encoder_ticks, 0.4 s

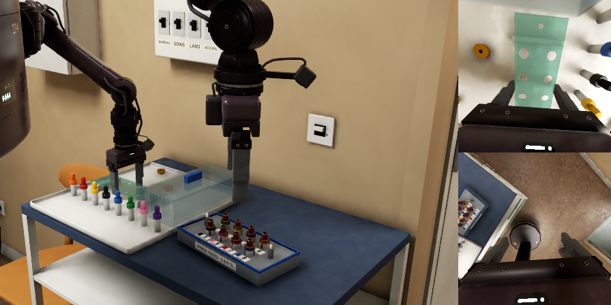R joints 135 32 -130 98 -72 34 148, 505 -199 355, 0 0 -100, 0 -100 0, 110. L joints 87 102 -127 96 -50 -3 40, 241 558 34, 0 0 -100, -67 -74 0, 79. Torso joints 892. Base. Camera 452 -897 620, 6 95 -31, 100 -5 2
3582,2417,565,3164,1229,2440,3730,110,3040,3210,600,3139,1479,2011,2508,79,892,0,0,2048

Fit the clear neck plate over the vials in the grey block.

3582,2417,564,3164,1229,2440,3730,110,3047,3288,738,3213,1331,1991,2504,69,893,0,0,2048
